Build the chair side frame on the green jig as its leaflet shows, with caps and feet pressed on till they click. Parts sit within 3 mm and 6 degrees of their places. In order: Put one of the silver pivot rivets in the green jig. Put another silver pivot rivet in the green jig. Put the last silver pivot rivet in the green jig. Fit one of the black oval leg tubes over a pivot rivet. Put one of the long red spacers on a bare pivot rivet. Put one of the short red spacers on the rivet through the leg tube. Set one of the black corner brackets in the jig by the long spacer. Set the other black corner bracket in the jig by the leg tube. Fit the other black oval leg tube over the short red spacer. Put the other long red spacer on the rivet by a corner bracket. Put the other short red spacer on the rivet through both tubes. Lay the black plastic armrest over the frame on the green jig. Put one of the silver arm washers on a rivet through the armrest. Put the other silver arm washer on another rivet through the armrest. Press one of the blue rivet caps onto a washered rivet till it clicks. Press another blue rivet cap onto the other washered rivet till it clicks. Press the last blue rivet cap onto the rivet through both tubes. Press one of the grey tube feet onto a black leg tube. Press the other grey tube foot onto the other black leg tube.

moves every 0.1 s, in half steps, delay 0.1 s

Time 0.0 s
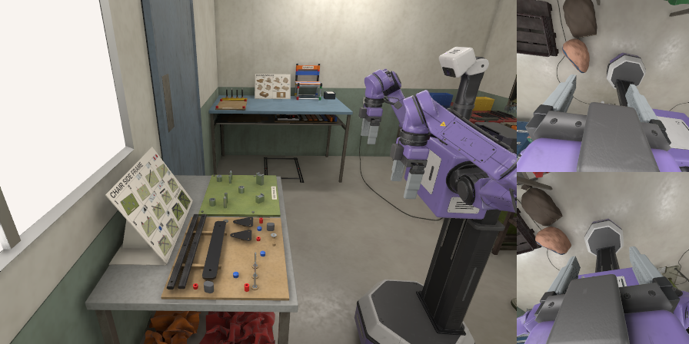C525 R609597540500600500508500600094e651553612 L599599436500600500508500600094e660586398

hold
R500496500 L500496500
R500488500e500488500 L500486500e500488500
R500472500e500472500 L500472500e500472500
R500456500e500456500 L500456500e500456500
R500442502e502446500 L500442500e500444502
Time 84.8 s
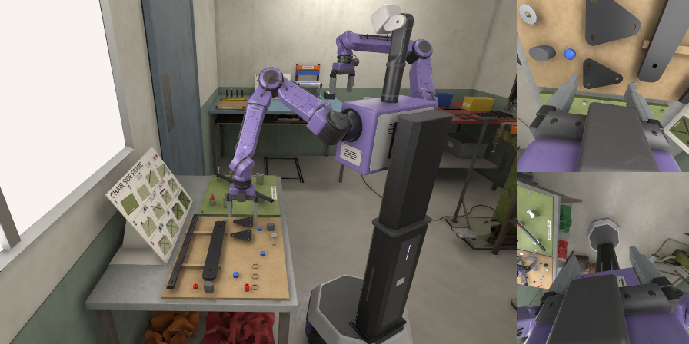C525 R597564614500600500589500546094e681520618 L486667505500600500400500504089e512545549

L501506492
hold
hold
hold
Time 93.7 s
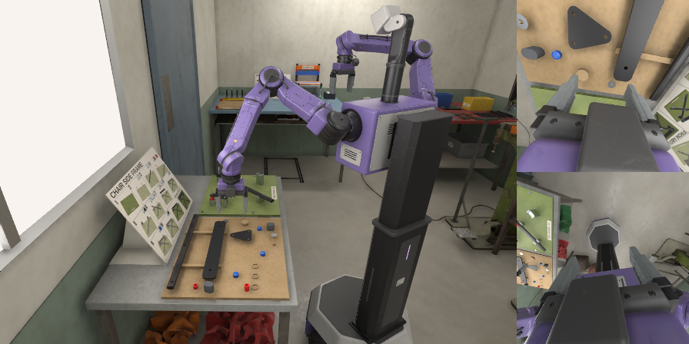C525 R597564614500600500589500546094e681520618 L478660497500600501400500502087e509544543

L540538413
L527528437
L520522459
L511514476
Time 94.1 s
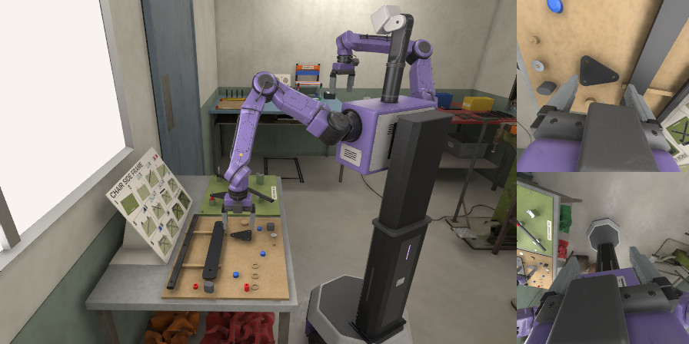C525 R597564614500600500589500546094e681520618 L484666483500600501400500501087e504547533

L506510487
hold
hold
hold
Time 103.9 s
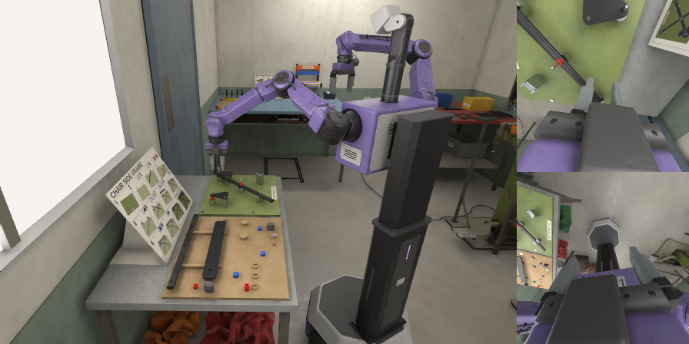C525 R597564614500600500589500546094e681520618 L453646566500600501400500501034e525548568

L480520349
L477520348
L477520348e444508440
L478520350e444514438
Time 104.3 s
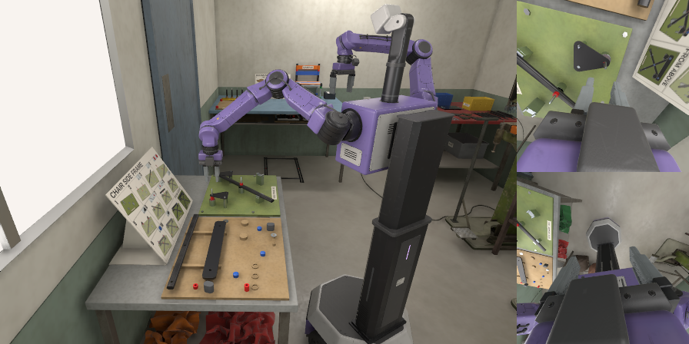C525 R597564615500600500589500546094e681520618 L450649542500600500400500501034e517548559

L478520350e446518433
L480520349498502500500e444520425
L480520349e448522421
L479520347e449528417
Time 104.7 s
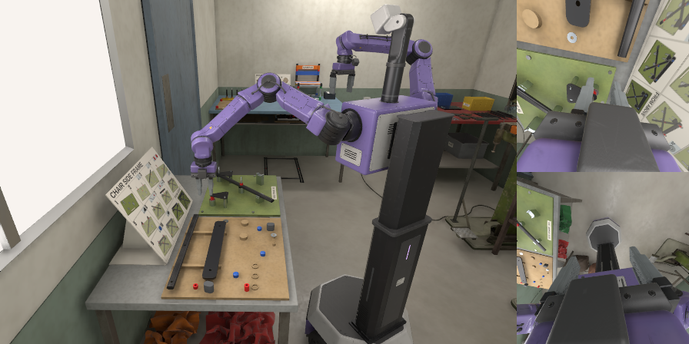C525 R597564615500600500589500546094e681520618 L446652519500600500400500501034e508551548

L478520350e452532410
L478522350e456538406
L478520350e461540401
L480520349e464546394
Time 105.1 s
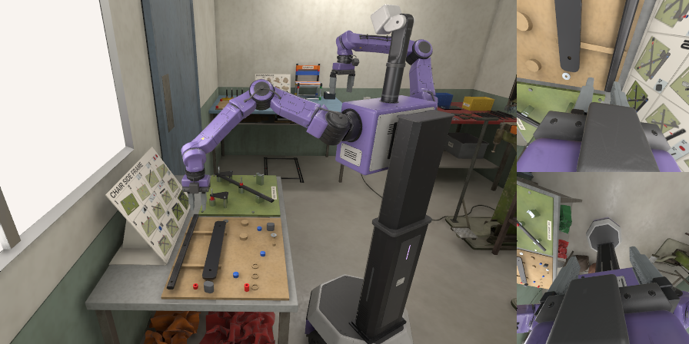C525 R597564614500600500589500546094e681520618 L443655495500600500400500502034e501556533

L479520347e472552391
L480522349e479558386
L478524354e486566381
L480524367e495568383
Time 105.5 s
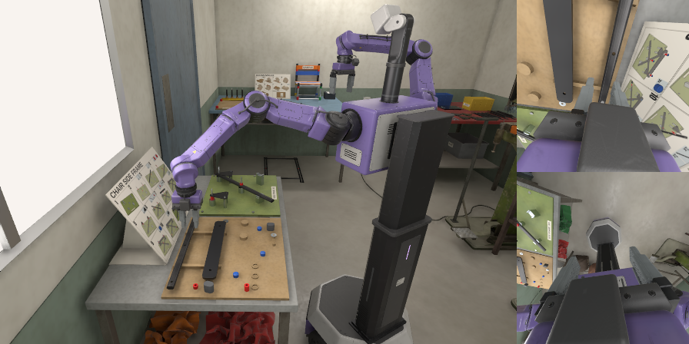C525 R597564614500600500589500546094e681520618 L440659471501600500400501502034e497565515

L483526385
L487526413
L491526439
L492520463
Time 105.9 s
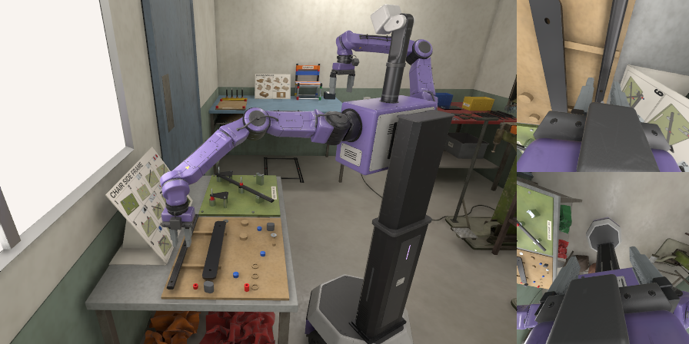C525 R597564614500600500589500546094e681520618 L437663453501600500400501502034e498575500

L495514481
L497508492
hold
hold
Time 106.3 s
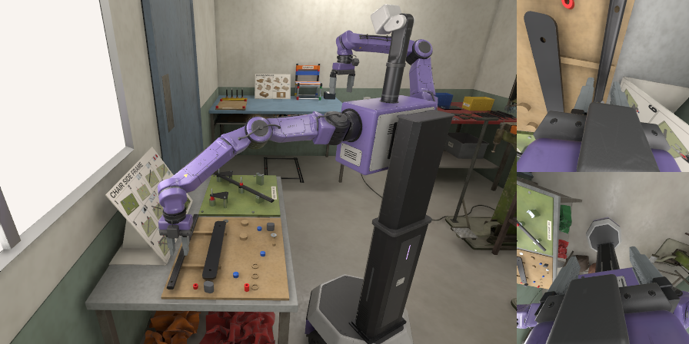C525 R597564614500600500589500546094e681520618 L436665450500600500400500502034e499578496

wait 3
L502510502
L505522503
L505532503
L502532502
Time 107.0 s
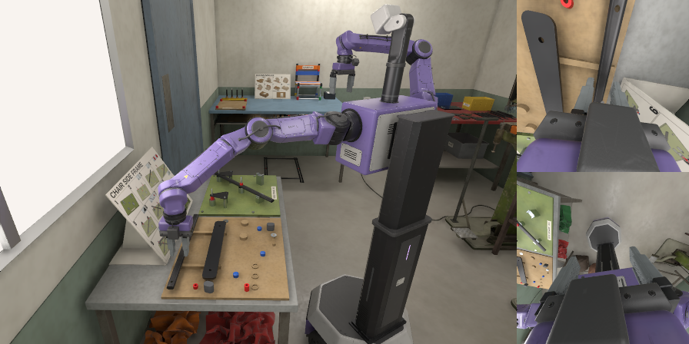C525 R597564614500600500589500546094e681520618 L437667450500600500400500501034e499579496

L500526500
L500516500
L500508500
hold
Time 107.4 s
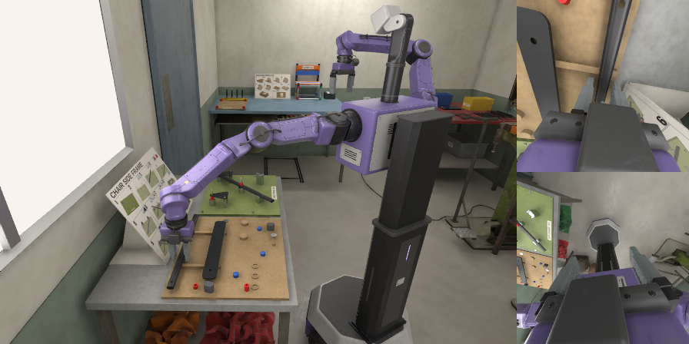C525 R597564614500600500589500546094e681520618 L437672450500600500400500501034e499581494

hold
L502500500500500500466
hold
hold
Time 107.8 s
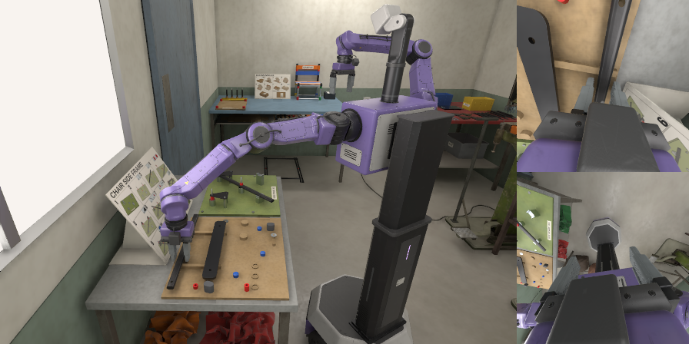C525 R597564614500600500589500546094e681520618 L437672450500600500400500501021e499581494

hold
L500498500
L500486502
L501472508502502500500
L509452531502508500500
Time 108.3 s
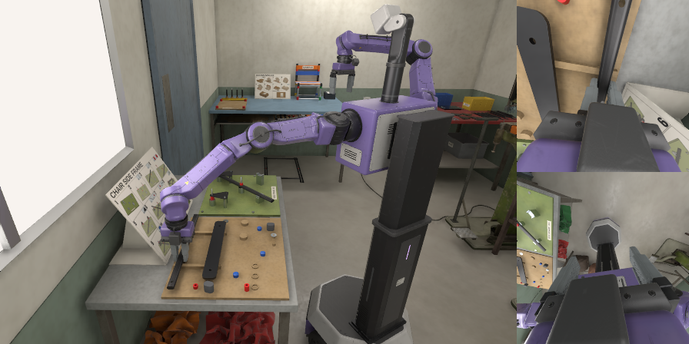C525 R597564614500600500589500546094e681520618 L437671450500600500400500501021e499580495

L519438558502514500500
L528434591500520500500
L535438612500524500500
L542450629500526500500
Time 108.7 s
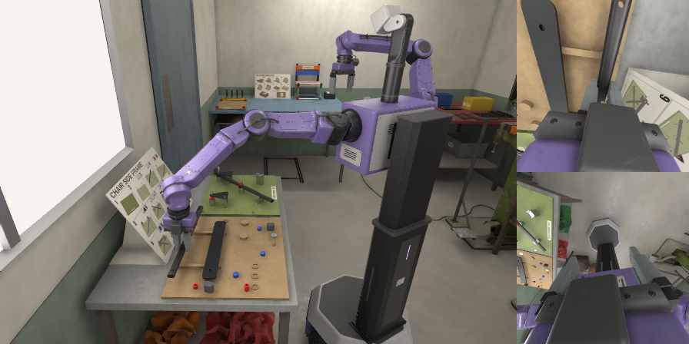C525 R597564614500600500589500546094e681520618 L439663459500600500400500509021e497567510

L544460635500526498500e518422623
L545468639500526498500e528430617
L545472639502526498500e535440610
L545474641502528498500
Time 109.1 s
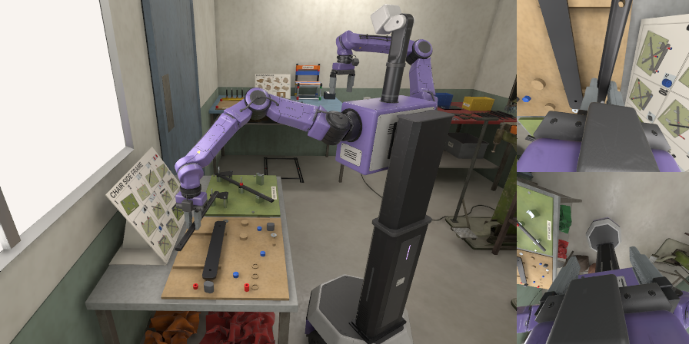C525 R597564614500600500589500546094e681520618 L446656480499600499403499523021e500555529

L546474643502528498500
L546474643502528498500
L546474643502528498500
L545474641502526498500
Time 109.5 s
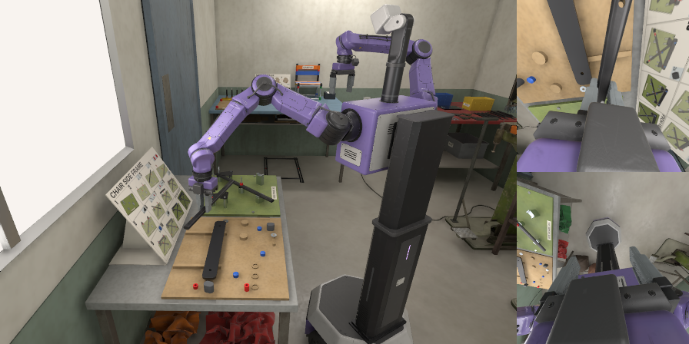C525 R597564614500600500589500546094e681520618 L452652502499600500407499537021e508547544

L546474643502528498500
L546474643500526498500e572468576
L546474643500528498500e576474574
L545474641500528498500e577478569
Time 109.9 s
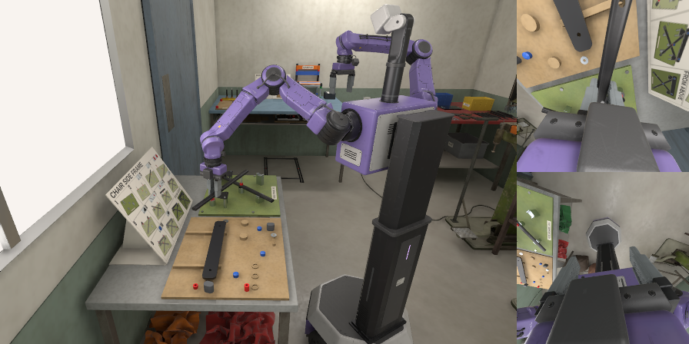C525 R597564614500600500589500546094e681520618 L459648524499600500414500550021e520541556

L545476641502528498500e576480559
L545482639502526500500e571486554
L542492633502526500500e564494547
L536506616502522500500
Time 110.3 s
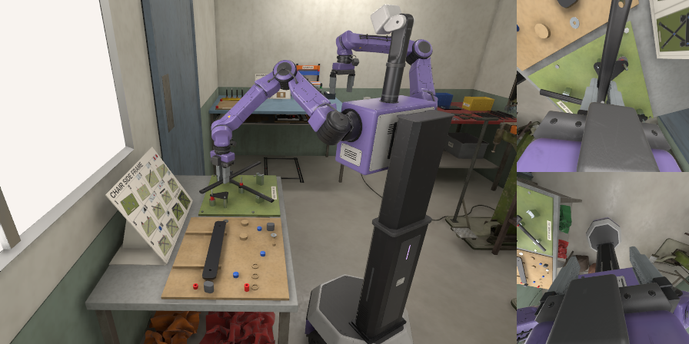C525 R597564615500600500589500546094e681520618 L466645546499600499422500562021e531538566

L530522593502518498500
L519530562502514498500
L511532535502510498500
L504526516
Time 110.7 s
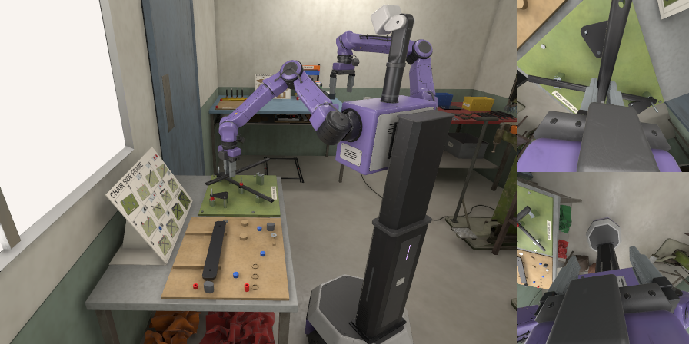C525 R597564615500600500589500546094e681520618 L470648560500600500429500570021e535540570

L503518506502504500500
hold
hold
hold
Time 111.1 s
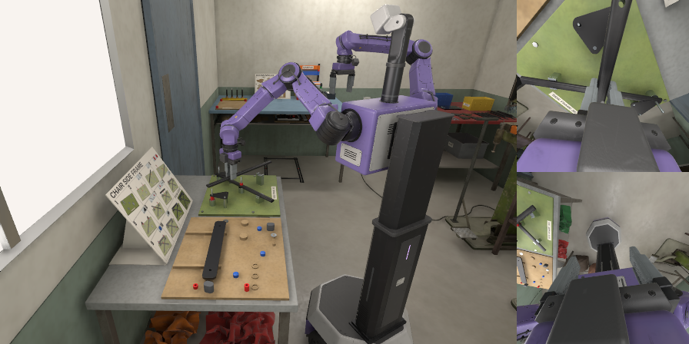C525 R597564614500600500589500546094e681520618 L471651561500600500430500572021e534541570

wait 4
L502500500
L502504500
L504510499
L504514501
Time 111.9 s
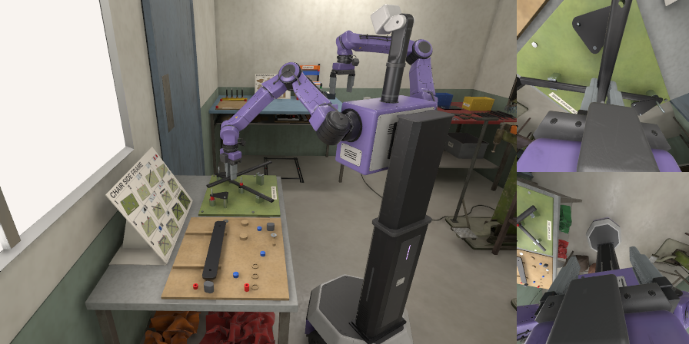C525 R597564615500600500589500546094e681520618 L471651561500600500430500572021e534541570

L502514502500498498500
L502514502
L500514500
L502514500500500500500
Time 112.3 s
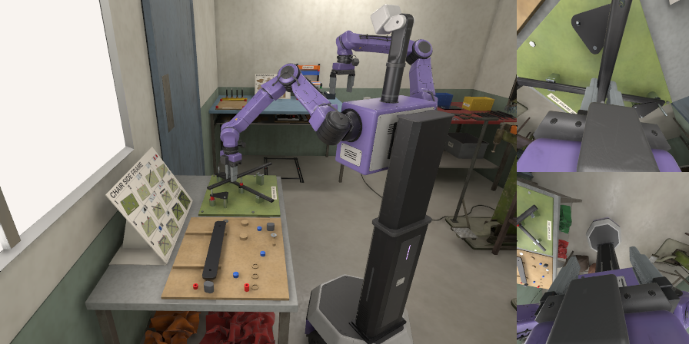C525 R597564615500600500589500546094e681520618 L471654562501600500430500571021e533543570

L500514500
L502512500
L500512500
L500512500
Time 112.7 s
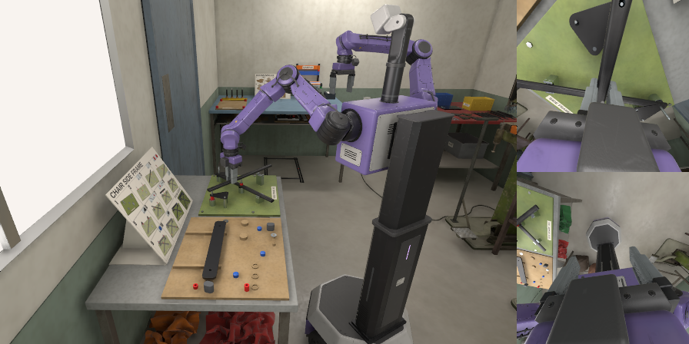C525 R597564615500600500589500546094e681520618 L471656561500600500430500571021e532544571

L500514500
L502514500
L502514500e497512507
L502514500
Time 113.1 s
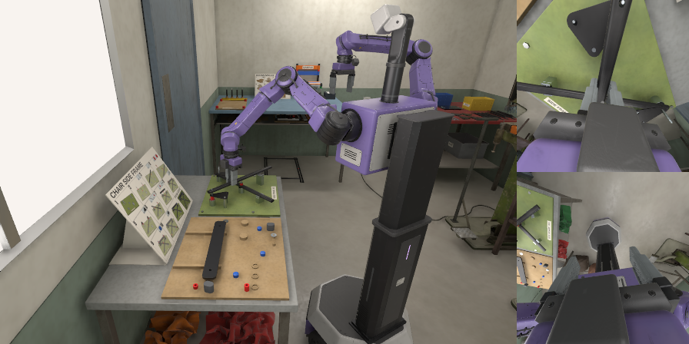C525 R597564615500600500589500546094e681520618 L471659561500600500430500571021e531545571

L500514500
L500512500
L500512500
L500510500
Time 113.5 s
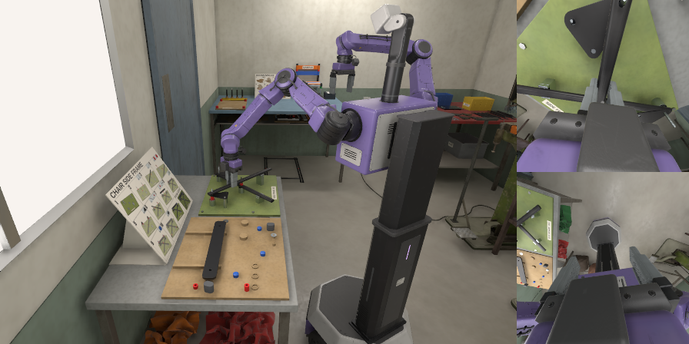C525 R597564615500600500589500546094e681520618 L471661561500600500430500571021e530547572

L502508500
hold
L502502500
hold
